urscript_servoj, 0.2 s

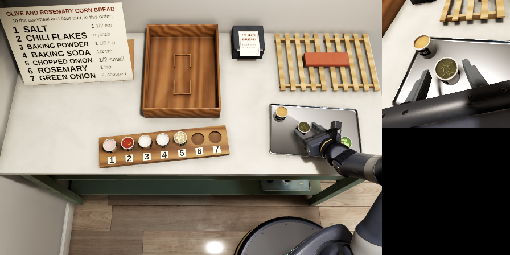R joints 37 37 122 145 34 15, 464 -213 53, 77 -18 -61, -22 -97 0, 62. Torso joints 512. Base. Camera 319 375 1202, 31 -21 -93, -57 -82 0
servoj([0.6417, 0.6518, 2.1228, 2.5296, 0.5886, 0.2648])
rq_move(112)
set_torso([0.512])
set_base([0.000, 0.000, 0.0000])

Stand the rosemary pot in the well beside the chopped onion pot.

servoj([0.6335, 0.6888, 2.0981, 2.5517, 0.5979, 0.2475])
set_base([0.000, 0.000, -0.0001])
